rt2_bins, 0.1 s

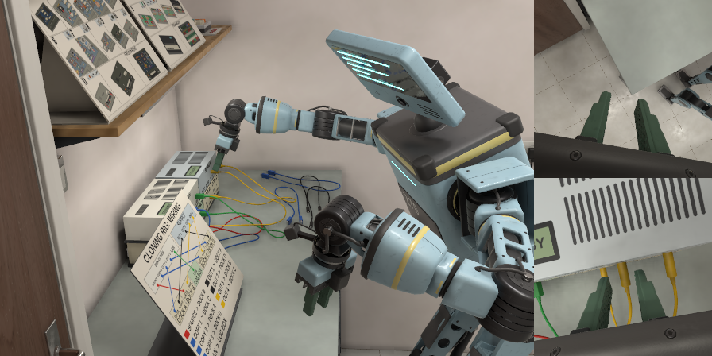R 569 -672 143, 36 -11 -93, -29 -96 0, 28. L 451 348 219, 17 -24 -96, -83 -56 0, 29. Base. Camera 668 1359 900, -12 -92 -37, -99 15 -5

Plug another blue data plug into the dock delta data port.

0 121 139 137 129 130 138 190 129 108 125 129 128 119 187 128 128 128
